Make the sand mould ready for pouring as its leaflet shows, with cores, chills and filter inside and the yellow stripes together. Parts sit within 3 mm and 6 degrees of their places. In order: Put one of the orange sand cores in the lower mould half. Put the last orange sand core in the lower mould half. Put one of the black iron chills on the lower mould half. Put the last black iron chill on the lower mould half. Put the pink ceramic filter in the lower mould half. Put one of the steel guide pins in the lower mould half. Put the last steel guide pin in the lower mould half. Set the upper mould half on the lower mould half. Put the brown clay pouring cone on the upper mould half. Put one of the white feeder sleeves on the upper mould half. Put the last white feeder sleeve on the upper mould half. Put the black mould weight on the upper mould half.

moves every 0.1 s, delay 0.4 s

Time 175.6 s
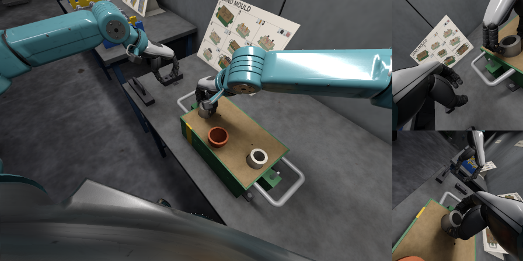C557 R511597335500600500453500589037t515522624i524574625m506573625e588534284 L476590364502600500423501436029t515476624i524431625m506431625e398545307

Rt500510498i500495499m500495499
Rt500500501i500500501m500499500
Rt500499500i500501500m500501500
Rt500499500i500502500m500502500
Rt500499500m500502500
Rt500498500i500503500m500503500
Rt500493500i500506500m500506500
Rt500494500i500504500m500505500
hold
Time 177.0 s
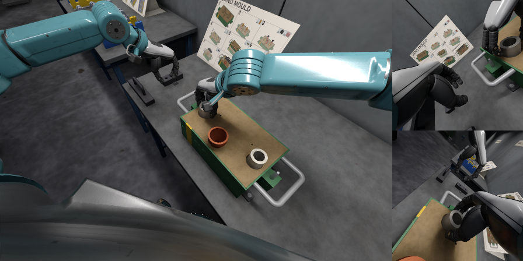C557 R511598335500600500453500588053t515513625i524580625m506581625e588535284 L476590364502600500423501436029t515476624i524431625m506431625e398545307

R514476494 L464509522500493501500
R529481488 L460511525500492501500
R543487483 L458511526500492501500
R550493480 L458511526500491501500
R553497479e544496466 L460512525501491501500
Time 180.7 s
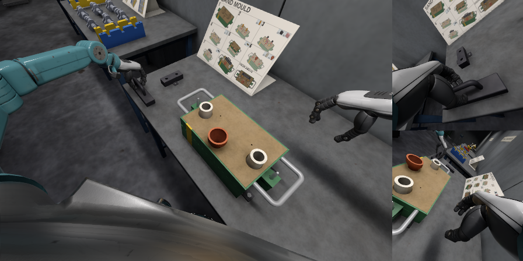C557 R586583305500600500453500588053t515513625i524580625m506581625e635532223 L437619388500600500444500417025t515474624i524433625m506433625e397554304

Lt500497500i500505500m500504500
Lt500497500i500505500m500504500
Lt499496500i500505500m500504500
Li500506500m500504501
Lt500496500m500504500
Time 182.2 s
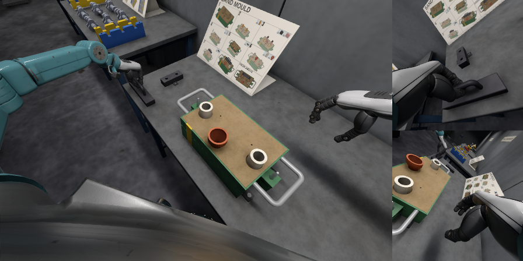C557 R586583305500600500453500588053t515513625i524580625m506581625e635532223 L436620388500600500444500417000t515459623i526450626m506451623e397554304

L499493499
L499485500
L501470500501500500500
L502450501t504470484
L504435499
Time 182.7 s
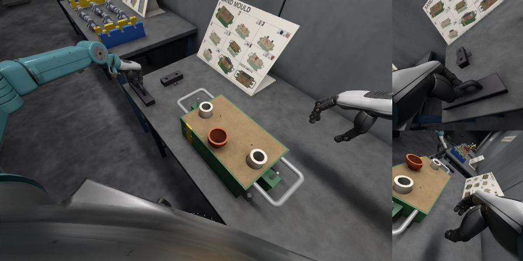C557 R586583305500600500453500588053t515513625i524580625m506581625e635532223 L437620388500600499444500417000t514459623i524451625m504454622e397554304

L507436497
L510443494e496481501
L514451491e497483500
L518456489e499486501
L522460487e501488502
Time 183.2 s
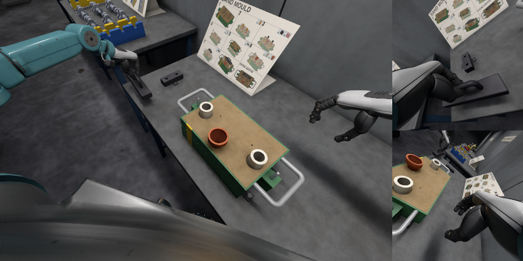C557 R586583305500600500453500588053t515513625i524580625m506581625e635532222 L437602387500600500444500417000t516459623i525451625m507453623e393547303

L526465484e501491501
L530470481e502493502
L534474478e504493504
L538479476e506493506
Re500497500 L542484474e509494508
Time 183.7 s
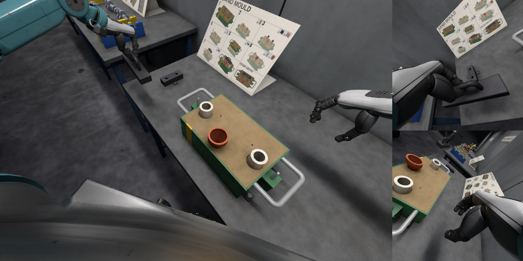C557 R586582305500600500453500588053t515513625i524580625m506581625e635531222 L446581382500600500444500417000t516459623i525451625m507453623e393540303

L545489471e513497511
L548491470e516497513
L549494469e519498515
L549495469e522497516
L548495469e526497517
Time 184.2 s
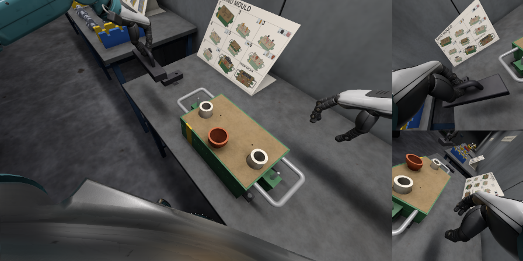C557 R586582305500600500453500589053t515513625i524580625m506581625e635531222 L462573372500600500444500417000t516459623i525451625m507453623e395538305

L548494469e530496518
L548494469e534495518
L549494469e539496518
L549494469e541495516
L548495469e545495514
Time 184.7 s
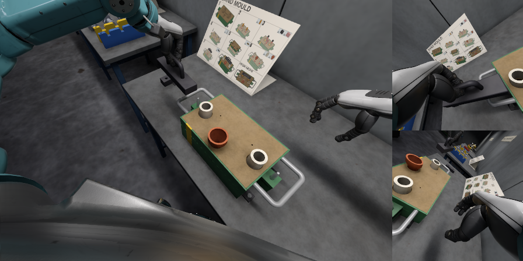C557 R586582305500600500453500588053t515513625i524580625m506581625e635531222 L490572355500600500444500417000t515459623i525451625m507453623e409537315

L548495469e547494511
L548498469e548497509
L548501470e550498505
L544506472e546501502
L539509475e541503499
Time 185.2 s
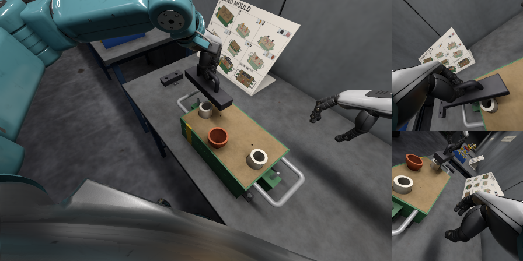C557 R586582305500600500453500588053t515513625i524580625m506581625e635531222 L515572340500600500444500417000t516459623i525451625m507453623e431536323

L529516480e531508498
L518520488e520511497
L508520494e509511498
L502515497e502508499
L500507498e499505500
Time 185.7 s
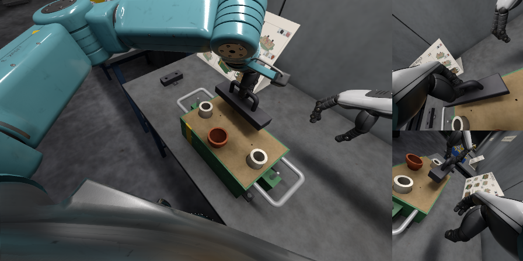C557 R586582305500600500453500589053t515513625i524580625m506581625e635531222 L538577326500600500444500417000t516459623i525451625m507453623e454538324

L500499499e499501500
Le498497501
hold
hold
hold
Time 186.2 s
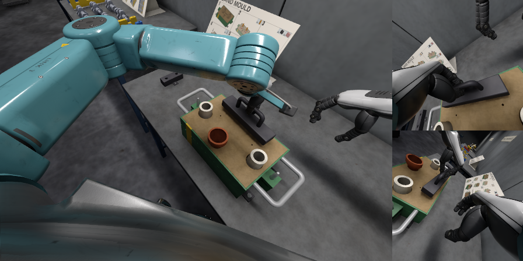C557 R586583305500600500453500588053t515513625i524580625m506581625e635531222 L541588324500600500444500417000t516459623i525451625m507453623e457543323

hold
hold
L500494499
hold
hold
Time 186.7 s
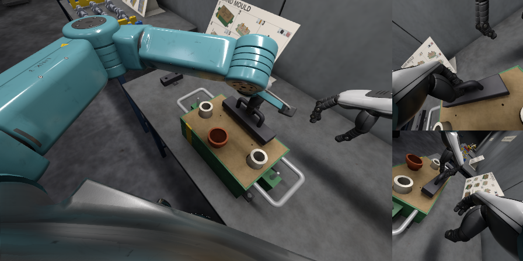C557 R586582305500600500453500588053t515513625i524580625m506581625e635531222 L541587324500600500444500417000t516459623i525451625m507453623e456542323

L499495499500499500500
L499497499500498500500
L499500500500497500500
L500501500500496500500
L500500500501496500500
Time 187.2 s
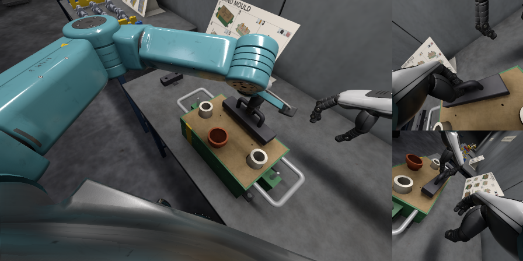C557 R586582305500600500453500589053t515513625i524580625m506581625e635531222 L541587324500600500444500417000t516459623i525451625m507453623e456542323

L500499499
L500499499
L500499499
L500499500
L499499500
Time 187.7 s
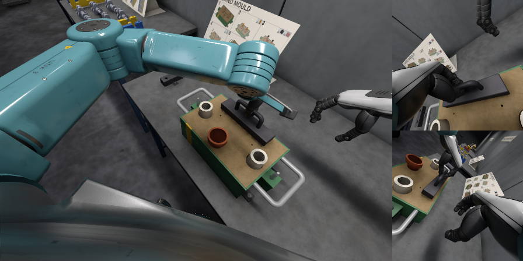C557 R586582305500600500453500589053t515513625i524580625m506581625e635531222 L541590324500600500449500414000t516459623i525451625m507453623e458544323

L499500499
hold
hold
Lt503477489i494513494m498507496
Lt502484494i495510496m498504498
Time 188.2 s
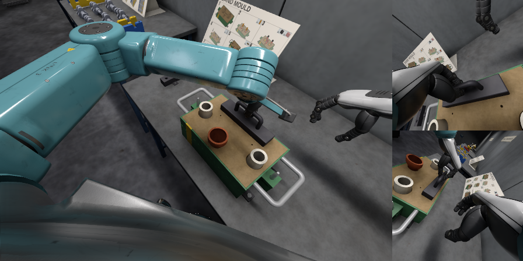C557 R586582305500600500453500588053t515513625i524580625m506581625e635531222 L541591324500600501449501414000t516459623i525451625m507453623e458545323

Lt501488496i496508497m498502499
Lt500491497i496507497m499501499
Lt501493498i497508497m500501500
L499505500t501495499i498505498m500501500
Lt500498500i500501500m500501500
Lt500501500i500499501m500500499
Lt499502500i500498501m500499500
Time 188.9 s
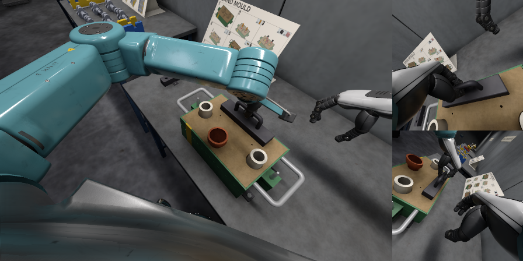C557 R586582305500600500453500588053t515513625i524580625m506581625e635531222 L541591324500600501449500414000t515459623i525450626m506452623e458545323

Lt499503500i500497501m500497500
Lt499503500i501494501m500497500
Lt499506500i500491501m500492501
Lt500512500i500488499m500487501
Lt500512500i499486497m500485501
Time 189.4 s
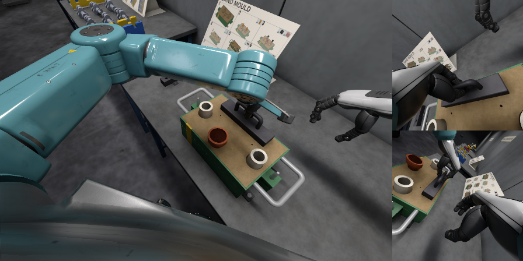C557 R586582305500600500453500588053t515513625i524580625m506581625e635531222 L541592324500600501449500414000t516461624i525447627m506451623e458545323

Lt500508500i499490498m500489501
L500499500t500503501i499495499
hold
L500497500
L500482500e500487501
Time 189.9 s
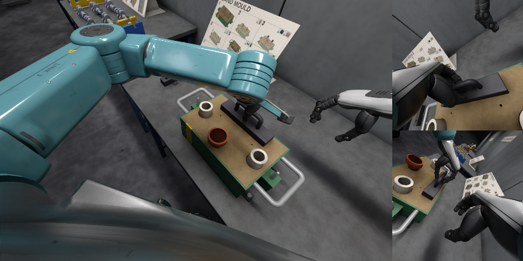C557 R586582305500600500453500588053t515513625i524580625m506581625e635531222 L541592324500600501449500414023t515473624i524435625m506436624e458545323

L500465500e502478501
L500457500e501475501
L500458499e502477500
L500461500e503479499
L500464500e501481499
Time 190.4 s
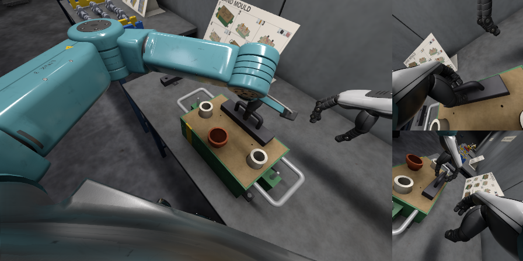C557 R586582305500600500453500589053t515513625i524580625m506581625e635531222 L541585324500600501449501414027t515475625i524432625m506432625e458541323

L500468500e503482498
L500473500e503485498
L501484500e501491499
hold
hold
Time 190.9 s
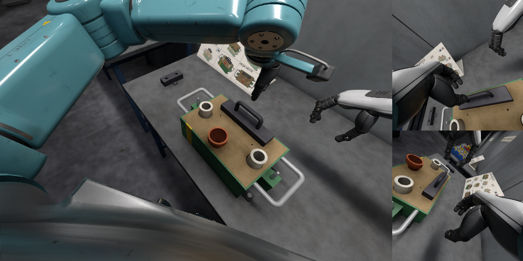C557 R586582305500600500453500588053t515513625i524580625m506581625e635531223 L541565324500600501449500414027t515475625i524432625m506432625e459530323

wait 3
L500501501
hold
L500501501
hold
hold
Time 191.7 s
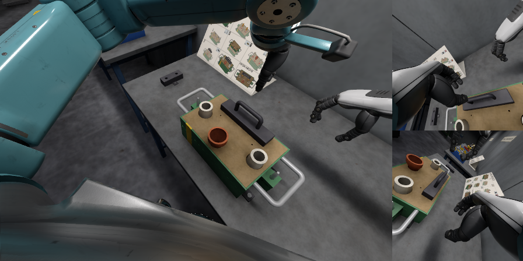C557 R586582305500600500453500588053t515513625i524580625m506581625e635531222 L541561324500600501449500414027t515475625i524432625m506432625e459528323

hold
hold
hold
hold
hold
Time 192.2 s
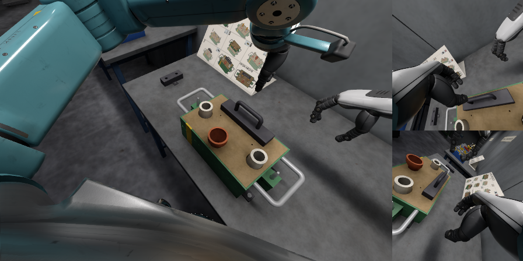C557 R586582305500600500453500589053t515513625i524580625m506581625e635531222 L541562324500600501449500414027t515475625i524432625m506432625e459528323

hold
hold
hold
